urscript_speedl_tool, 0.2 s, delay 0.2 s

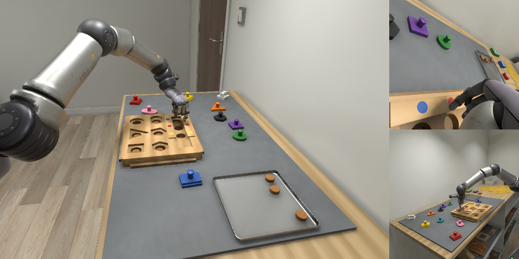R -42 387 802, 0 100 0, 75 0 -66, 21, tips 11 16 104, 13 62 105, 5 37 57, -9 35 50. Base. Camera 1250, 2 48 88, 100 -3 0

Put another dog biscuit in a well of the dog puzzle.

speedl(in_tool([-0.038, 0.225, 0.001, 0.01, 0.00, 0.02]), a=5)
rq_move(190)
set_thumb([0.000, 0.000, 0.000])
set_index([0.000, 0.000, 0.000])
set_middle([0.000, 0.000, 0.000])
set_ring([0.000, 0.000, 0.000])
set_base([0.000, 0.000, 0.00])
